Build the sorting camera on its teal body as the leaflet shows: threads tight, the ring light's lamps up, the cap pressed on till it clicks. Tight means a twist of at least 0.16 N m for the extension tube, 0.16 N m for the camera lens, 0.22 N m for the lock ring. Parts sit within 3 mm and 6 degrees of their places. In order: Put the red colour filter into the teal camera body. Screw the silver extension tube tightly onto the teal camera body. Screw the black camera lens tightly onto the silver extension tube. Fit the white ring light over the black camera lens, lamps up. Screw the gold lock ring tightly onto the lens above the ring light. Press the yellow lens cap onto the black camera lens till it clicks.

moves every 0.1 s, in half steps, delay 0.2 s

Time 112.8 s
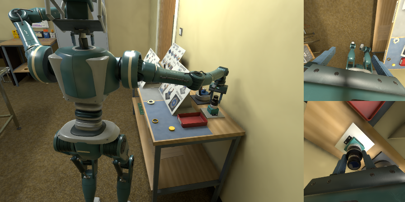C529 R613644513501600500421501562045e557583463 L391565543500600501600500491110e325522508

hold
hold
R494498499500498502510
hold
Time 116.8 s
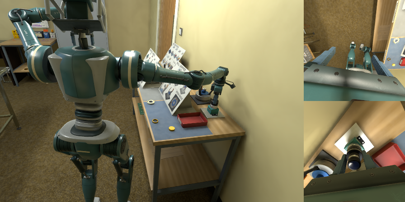C529 R612644513500600500448500415045e557582463 L391565543500600501600500491110e325522508

R498500498500600502500
R498500498500598502500
R498500498500600502500
R498500498500602502500e496508499
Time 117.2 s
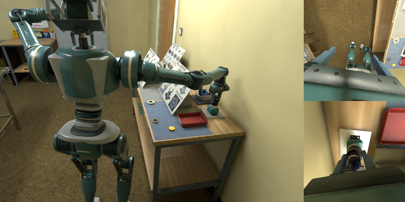C529 R612644513500600500404500473045e557583462 L391565543500600501600500491110e325522508

R498500500500602502500
R498500500500604500500
R498500500500596500500
R498498502502562500500
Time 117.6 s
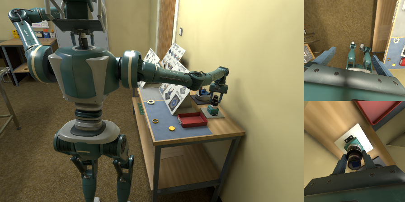C529 R612644513500600500411500546046e557584463 L391565543500600501600500491110e325522508

R498496500500526500500
hold
hold
R498496502500502502515
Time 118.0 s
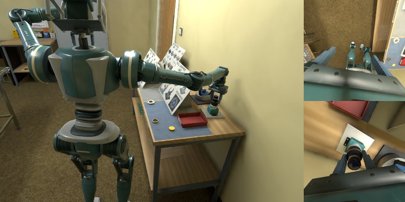C529 R612644513500600500427501568045e557584462 L391565543500600501600500491110e325522508

hold
hold
hold
R502496500
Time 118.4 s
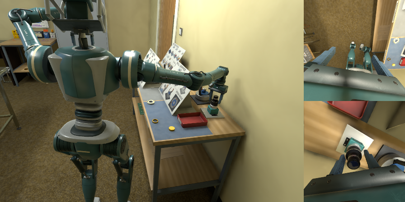C529 R612643513500600500427500569060e557584463 L391565543500600501600500491110e325522508

R500470500500496500500
R498438500500492498503
R496406499502488498500
R488388502502484500503
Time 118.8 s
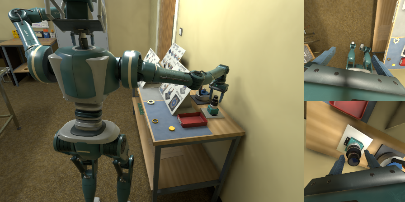C529 R612637513500600500426500567063e558581461 L391565543500600501600500491110e325522508

R473382506500480502500
R454388512498476502500
R433398519498472500500
R416412522500472500504
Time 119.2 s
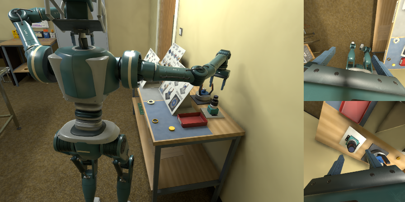C529 R606611515500600500416500555066e559574459 L391565543500600501600500491110e325522508

R403432529500472502500
R395450531500470502500e502490498
R386466534500470502500e501482496 Le500500500
R382476534500472502504e500480502 Le502500500
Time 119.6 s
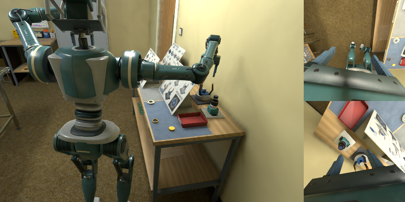C529 R586595521501600500406501535070e559571457 L391565543500600501600500491110e325522508

R378484535500472502500e502490514
R378494537500474502500e498494526 Le500500500
R375502539499474504500e496500540
R375506539499472504503e495506550
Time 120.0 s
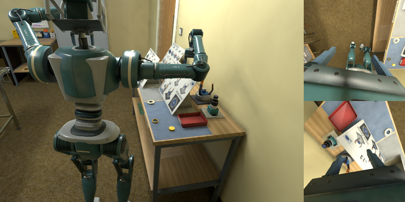C529 R560591528501600500401501515074e559568459 L391565543500600501600500491110e325522508

R375518539500470502500
R380528537500470500500
R384542534500466502500e486512557
R388554533500464502500e482510558
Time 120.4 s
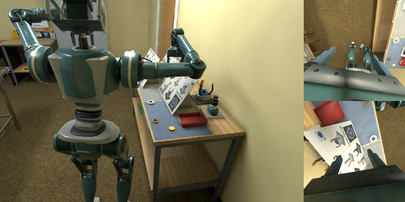C529 R533594536501600500400501493077e557570471 L391565543500600501600500491110e325522508

R401570530500464502500e480516554
R413586528500464502503
R428602522500464500500
R445612518500466500500
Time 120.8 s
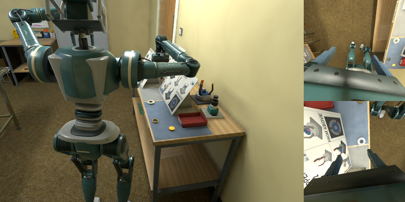C529 R511609542500600500406500466077e553574483 L391565543500600501600500491110e325522508

R460620512502468502500
R477622509502470502500
R489624505500472500500
R495620503500474500500
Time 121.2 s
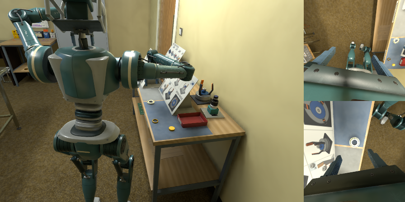C529 R501635545500600500417500444080e549584487 L391565543500600501600500491110e325522508

R500594500502480500500
R502566500502488500500
R502536500502494500500
R502512500
